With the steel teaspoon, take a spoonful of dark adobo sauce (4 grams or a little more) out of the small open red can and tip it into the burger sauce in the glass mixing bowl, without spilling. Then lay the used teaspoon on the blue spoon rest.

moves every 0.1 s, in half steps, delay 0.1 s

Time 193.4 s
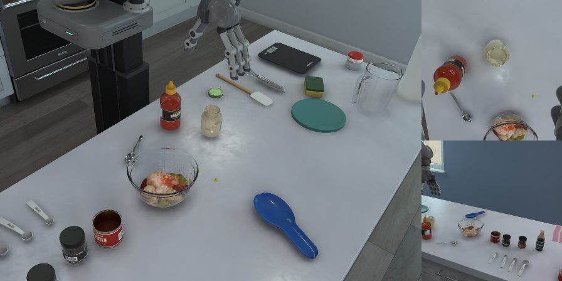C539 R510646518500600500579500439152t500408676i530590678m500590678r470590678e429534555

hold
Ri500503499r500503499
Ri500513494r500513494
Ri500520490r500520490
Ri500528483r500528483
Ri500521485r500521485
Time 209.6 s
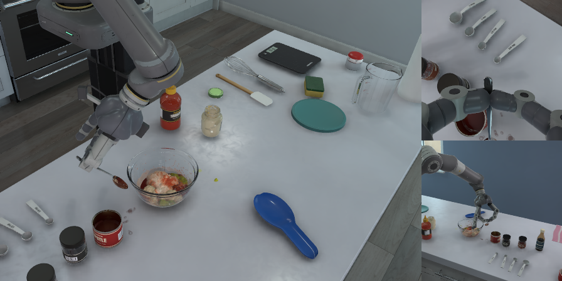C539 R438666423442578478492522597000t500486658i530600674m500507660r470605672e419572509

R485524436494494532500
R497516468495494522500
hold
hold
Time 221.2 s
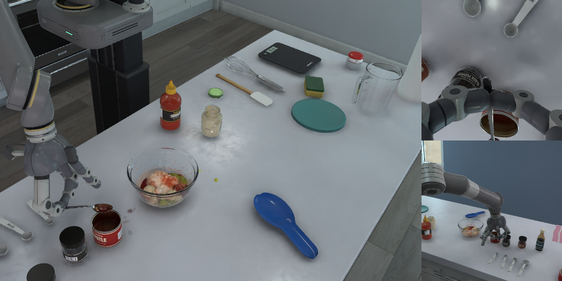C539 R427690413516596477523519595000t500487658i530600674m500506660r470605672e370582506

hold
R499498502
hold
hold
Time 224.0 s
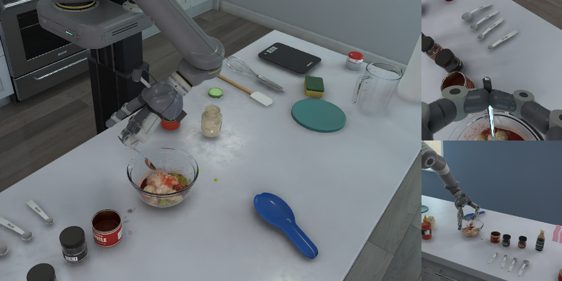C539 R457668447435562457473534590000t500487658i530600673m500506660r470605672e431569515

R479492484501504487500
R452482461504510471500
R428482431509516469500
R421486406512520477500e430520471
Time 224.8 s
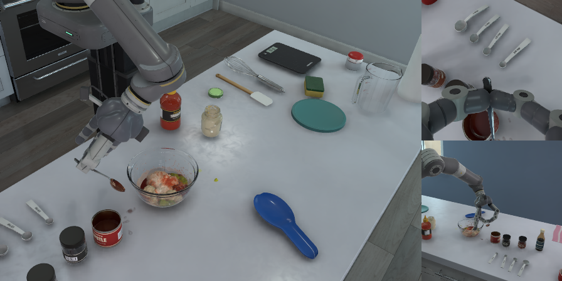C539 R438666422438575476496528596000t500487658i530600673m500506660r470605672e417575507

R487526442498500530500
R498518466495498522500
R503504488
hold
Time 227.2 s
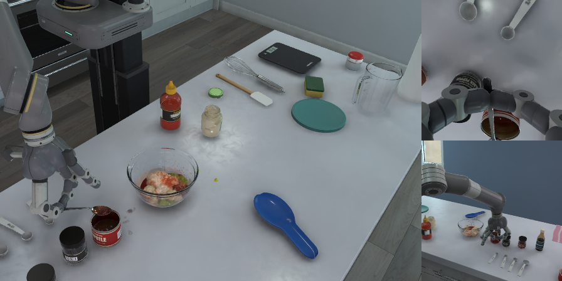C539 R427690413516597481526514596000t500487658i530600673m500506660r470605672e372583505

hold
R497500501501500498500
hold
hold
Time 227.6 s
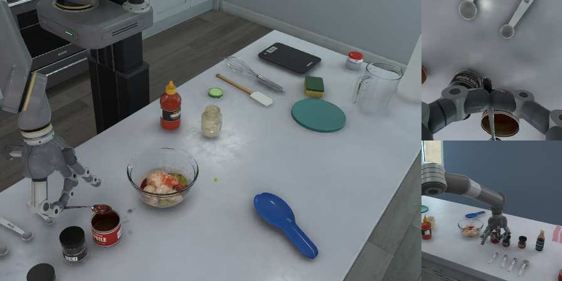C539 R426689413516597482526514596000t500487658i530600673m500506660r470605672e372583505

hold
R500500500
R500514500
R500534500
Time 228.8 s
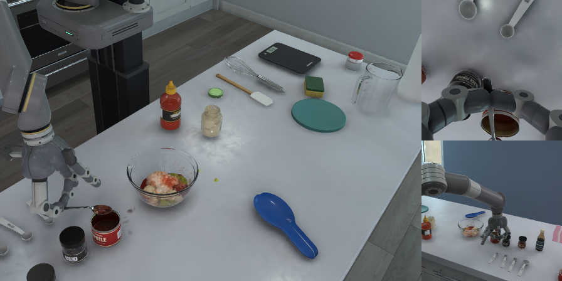C539 R427689413516597482526513596000t500487658i530600674m500506660r470605672e372583505

hold
hold
R513492521504500502500
R527480543508498501500
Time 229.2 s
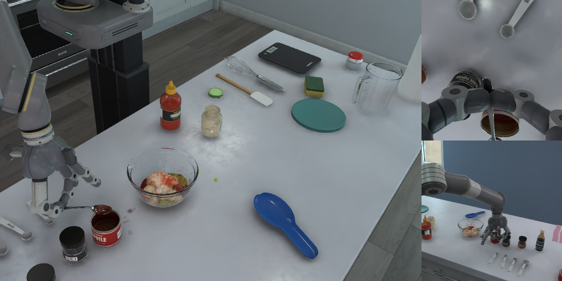C539 R427689413516597482526513596000t500487658i530600674m500506660r470605672e372583505

R543466565509496504500
R552458580508494508500
R557464589501492513500
R559476590496492520500
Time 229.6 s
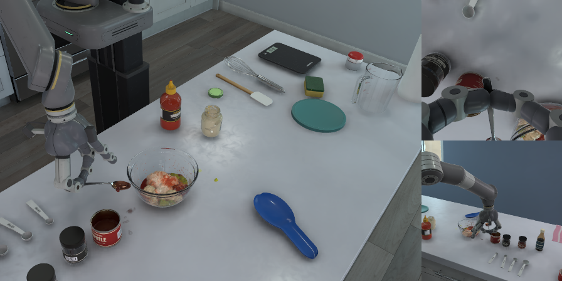C539 R437682428513598487522510597000t500487658i530600674m500506660r470605672e375573509

R555476579492492534500e580436527
R546470564489492550500e599454518
R540466542486490562500e611484506
R532466521483490567500e619512494
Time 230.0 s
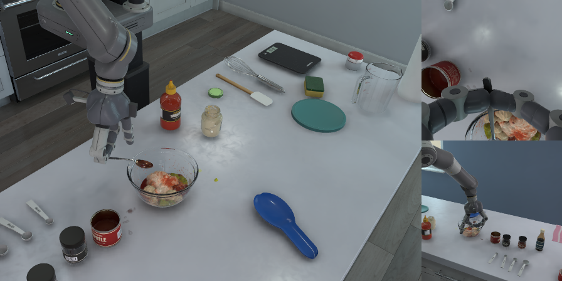C539 R447676445485597480511522597000t500487658i530600673m500506660r470605672e391559514

R533470510483490569500e627534486
R540476509483490569500e635550488
R542482510486490562500e631550501
R535488509489492550500e620538516
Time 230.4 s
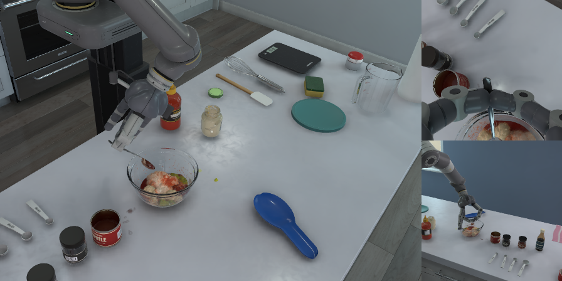C539 R454670447444576466488533593000t500487658i530600674m500506660r470605672e416565513

R520494504493496530500e580520518
R506498501
hold
hold
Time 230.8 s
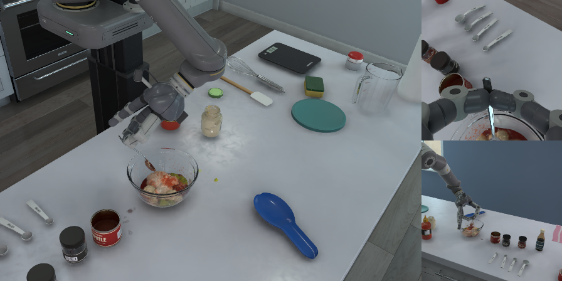C539 R457668448433563462479534592000t500487658i530600673m500506660r470605672e433569515

hold
hold
hold
hold
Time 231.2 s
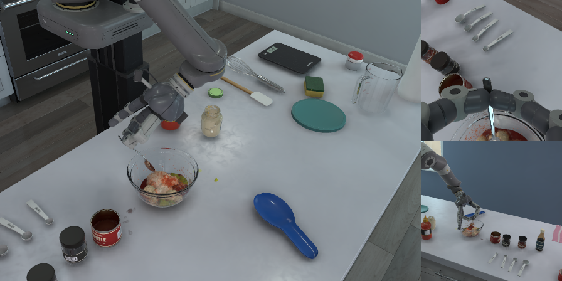C539 R457668448432563461479534592000t500487658i530600674m500506660r470605672e433570515

hold
R472490479501504483500
R442480452506510468500
R419480420509516469500e407492474
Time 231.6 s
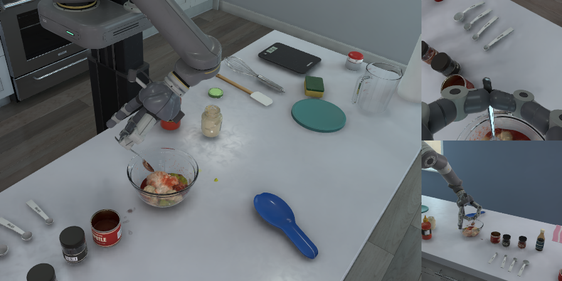C539 R454667444437568463484535592000t500487658i530600673m500506660r470605672e429568515

R419488401509518480500e438526468
R438504398507514499500e489554466
R452512406504510515500e534576469
R468518420500504524500
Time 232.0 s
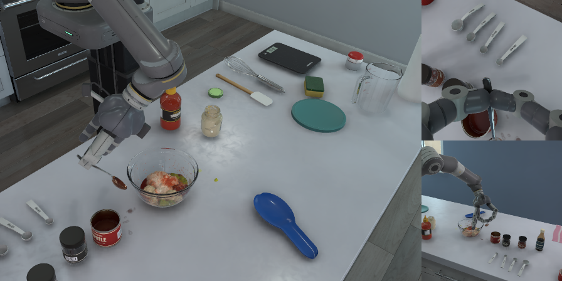C539 R438666424439576476498530596000t500487658i530600673m500506660r470605672e417573508

R480524432498500530500
R493520457496498524500
R501508483496496514500
hold
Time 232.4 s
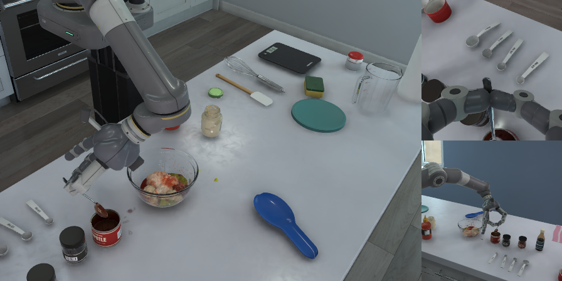C539 R434670412427564476494529596000t500487658i530600673m500506660r470605672e430592504

hold
R502504501
R509528500497494507500
R513552501493488516500
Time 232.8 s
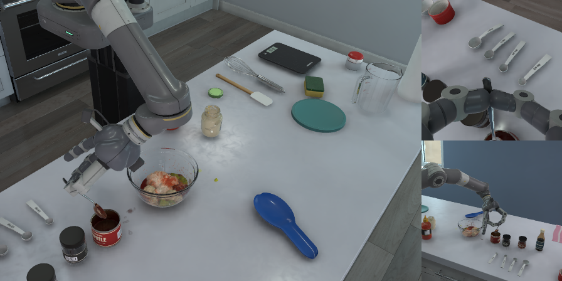C539 R434671411426562474492530595000t500487658i530600673m500506660r470605672e431593504

R513562501495490517500
R511556500496494514500
R504534500
R499514502501502492500
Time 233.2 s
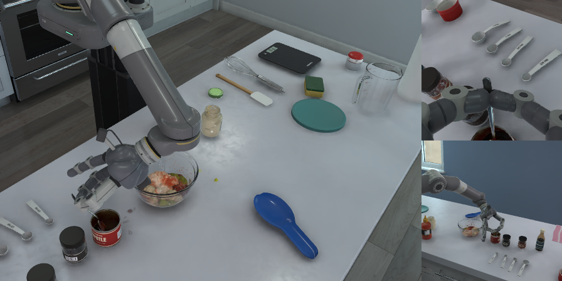C539 R437683412421553468483532593000t500487658i530600673m500506660r470605672e437602505

R488520501509516460500
R478534501515528432500
R468518499513522427500
R464496502506510433500e354414488
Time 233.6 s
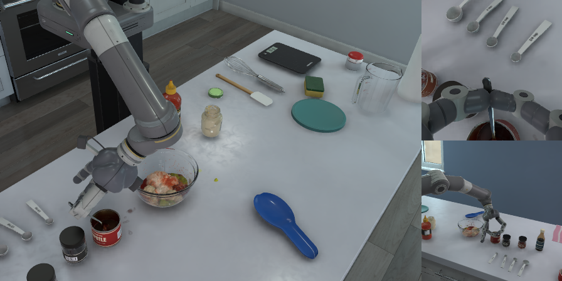C539 R434689412440578482506527596000t500487658i530600673m500506660r470605672e427600501

R466484507503504438500
R466484507503504440500
R471500502502502437500e356466515
R477516503499500434500e366478521
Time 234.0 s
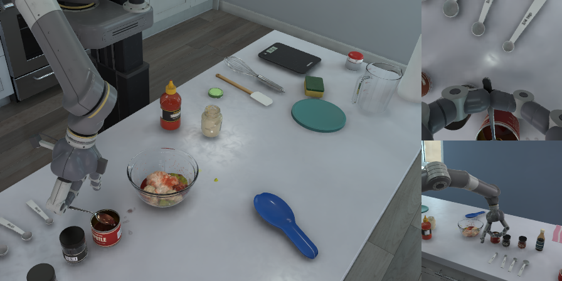C539 R428688413479597485520519596000t500487658i530600673m500506660r470605672e397586500

R485524504496500435500e366506521
R490510502495500452500e397518515
R494490499497500477500
R502484501
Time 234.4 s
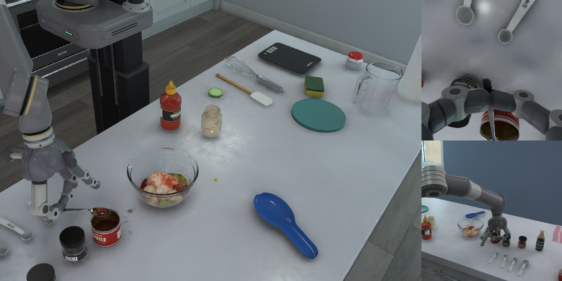C539 R426691413516597483527513595000t500487658i530600673m500506660r470605672e371585504

R504492502
hold
R497500501501500498500
hold
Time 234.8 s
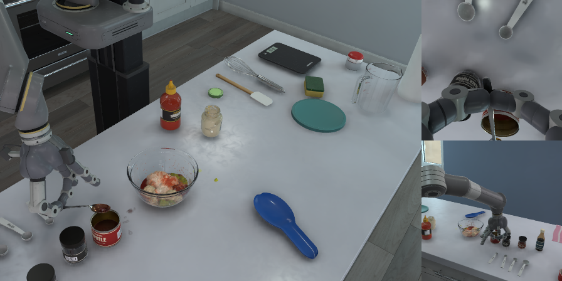C539 R426689413518597482527512595000t500487658i530600673m500506660r470605672e369584505

hold
R500500500
hold
R500514500
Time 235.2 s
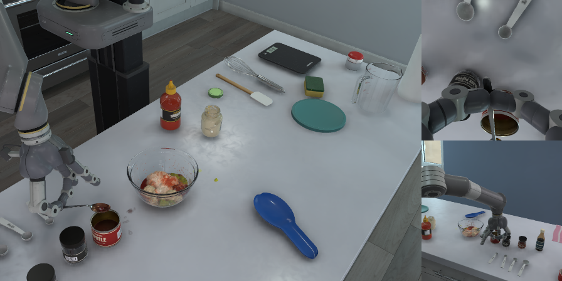C539 R426689413518597483527512596000t500487658i530600673m500506660r470605672e369584505

R500534500
R500518500
R500478500
R499466502
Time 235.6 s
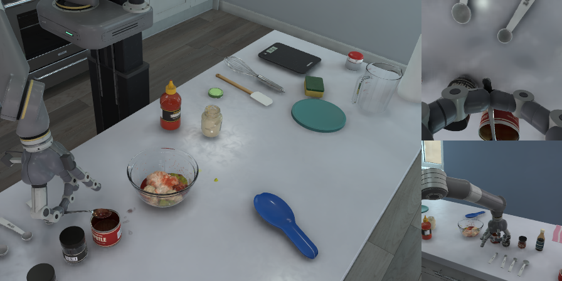C539 R426693413518597483527512596000t500487658i530600673m500506660r470605672e369587504

R499484502
hold
hold
hold
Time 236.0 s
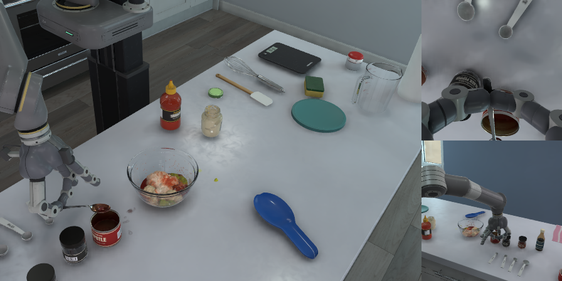C539 R426689413518597483527512596000t500487658i530600673m500506660r470605672e369584505

R499498502
hold
hold
R513492521504498502500
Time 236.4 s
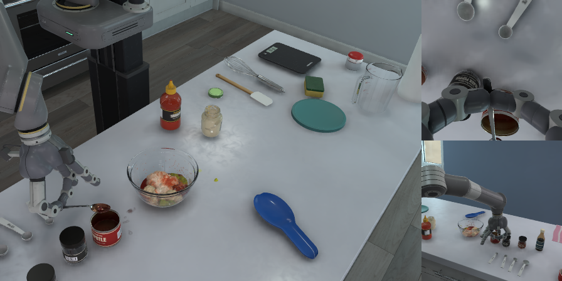C539 R426689413518597483527512596000t500487658i530600673m500506660r470605672e369584505

R527482543508498501500
R544466563509496504500
R552458580507494510500
R559466590501492513500e529436524
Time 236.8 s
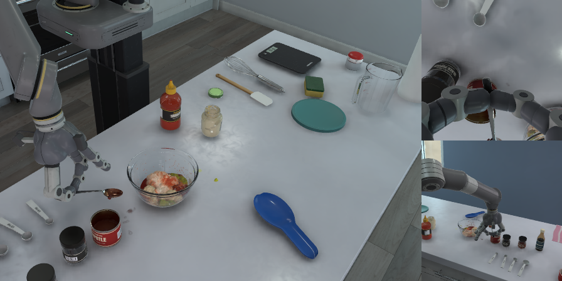C539 R433684424516598488524508597000t500487658i530600673m500506660r470605672e371579507

R562476591496492518500
R558476581494492534500
R550468564488492552500e611448516
R543464541483490563500e615482503
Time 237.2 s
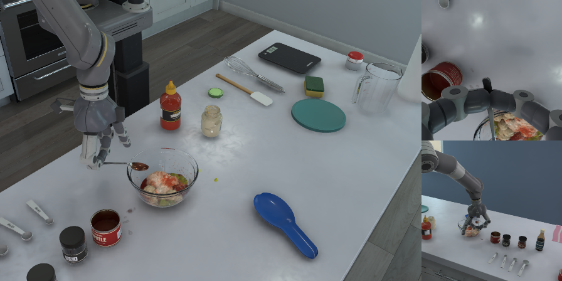C539 R445678442496599484516517597000t500487658i530600673m500506660r470605672e383563513

R532466521483490569500e622510491
R534470508482492571500e634534485
R542476508483490569500e638548489
R542484510487490560500e633544502
